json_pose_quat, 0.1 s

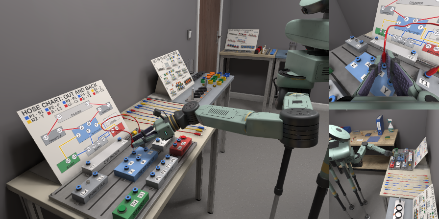R 856 104 101, 90 11 -43, 12 -99 -1, 11. Base. Camera 743 890 579, 0 -92 -40, -100 1 -3
{"arm": {"position": [0.856, 0.104, 0.101], "rotation": [0.034, -0.844, -0.049, -0.533], "gripper": 0.011}, "base": [0.000, 0.000, 0.000]}

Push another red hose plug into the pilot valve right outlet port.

{"arm": {"position": [0.855, 0.104, 0.101], "rotation": [0.034, -0.844, -0.050, -0.532], "gripper": 0.000}}
